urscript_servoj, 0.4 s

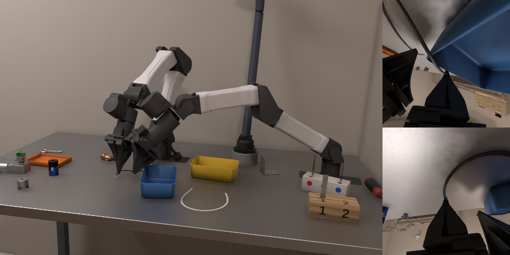R joints -17 -22 149 19 79 -18, 308 -360 24, 57 1 -82, -6 100 -3, 0. L joints 62 62 37 36 93 18, 360 -277 52, 38 -61 -70, 72 67 -19, 0. Camera 1321 158 434, -94 -26 -23, -28 96 3
servoj([-0.3054, -0.3794, 2.5976, 0.3362, 1.3873, -0.3221]) # right
rq_move(255) # right
servoj([1.0837, 1.0807, 0.6379, 0.6249, 1.6240, 0.3138]) # left
rq_move(255) # left

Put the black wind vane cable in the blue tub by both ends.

servoj([-0.3521, -0.4378, 2.4513, 0.5718, 1.2461, -0.6235]) # right
servoj([1.0819, 0.9699, 0.6914, 0.6261, 1.5853, 0.2265]) # left
